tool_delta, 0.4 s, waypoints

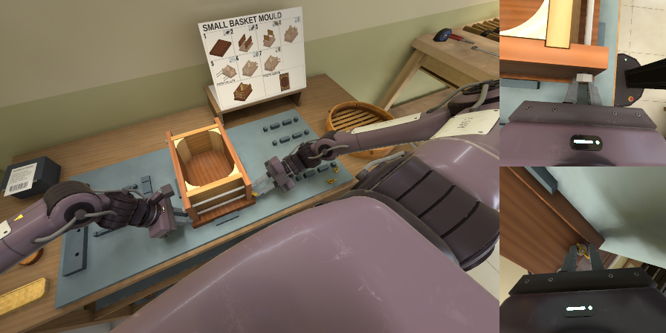R 20 569 288, -82 44 -36, 57 68 -45, 22. L -193 569 193, 46 87 20, 40 0 -91, 16. Base. Head -35 56. Camera 639, 0 83 56, 100 0 0

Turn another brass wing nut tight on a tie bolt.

R499500501497507598499 L500501500501500500484 B500500500 E501500
